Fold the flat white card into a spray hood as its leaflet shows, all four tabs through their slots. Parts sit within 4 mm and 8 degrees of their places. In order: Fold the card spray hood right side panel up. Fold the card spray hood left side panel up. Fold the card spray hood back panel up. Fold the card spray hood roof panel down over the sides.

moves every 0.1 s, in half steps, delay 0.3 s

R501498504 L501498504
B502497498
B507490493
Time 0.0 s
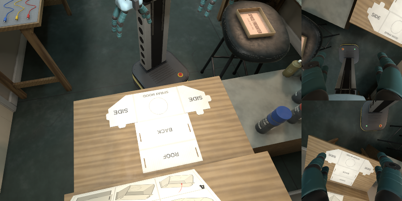C561 R482619398500600500584500555112t519434631i519566631m481566631r481434631e424573446 L564617421500600500416500445112t519566631i519434631m481434631r481566631e612575479

B515480486
B522470479
B527461474
B531454470
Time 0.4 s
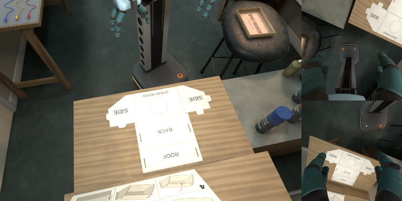C561 R480618396500600500584500554112t519434631i519566631m481566631r481434631e422573445 L562617418500600500415500447112t519566631i519434631m481434631r481566631e611575476

B534450466
B535449465
B535449465
B534451467
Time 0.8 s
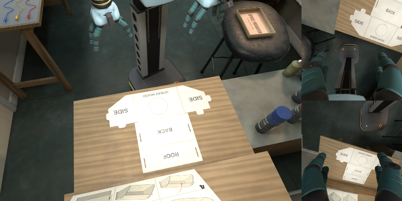C561 R461619379500600501589500546112t519434631i519566631m481566631r481434631e410573434 L545617393500600500411500454112t519566631i519434631m481434631r481566631e600575451

B531456470
B526462474
B520470479
L503498510 B514480486
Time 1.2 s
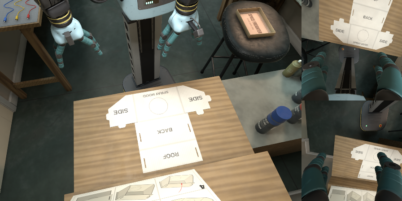C561 R436619361500600501593500537112t519434631i519566631m481566631r481434631e391573422 L521617367500600500407500463112t519566631i519434631m481434631r481566631e582575418

B507491494
hold
hold
hold
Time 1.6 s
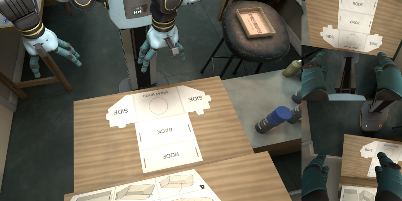C561 R422619353500600501595499532112t519434631i519566631m481566631r481434631e378573415 L507617354500600500405501469112t519566631i519434631m481434631r481566631e570575399

hold
hold
hold
hold
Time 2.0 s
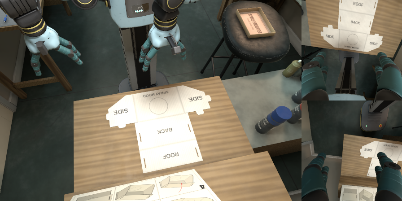C561 R423619354500600500595500532112t519434631i519566631m481566631r481434631e378573415 L508617355500600500405500469112t519566631i519434631m481434631r481566631e569575399

hold
hold
hold
hold
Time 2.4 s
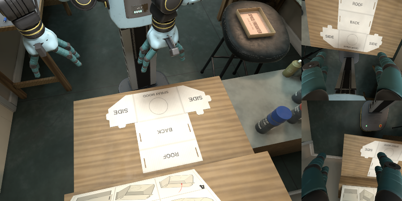C561 R423619353500600501595500532112t519434631i519566631m481566631r481434631e378573415 L508617355500600500405500469112t519566631i519434631m481434631r481566631e569575399

hold
E504500
E522502
E552505
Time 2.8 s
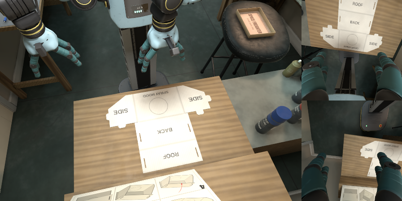C561 R423619353500600500595500532112t519434631i519566631m481566631r481434631e378573415 L507617355500600500405500469112t519566631i519434631m481434631r481566631e569575399

E586508
E613511
E626512
E624511
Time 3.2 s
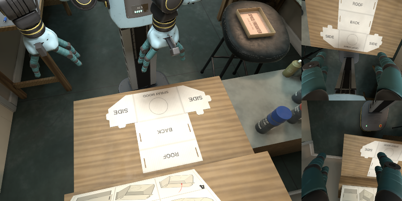C561 R423619353500600500595500532112t519434631i519566631m481566631r481434631e378573415 L508617355500600500405500469112t519566631i519434631m481434631r481566631e569575399

E605510
E573507
hold
hold
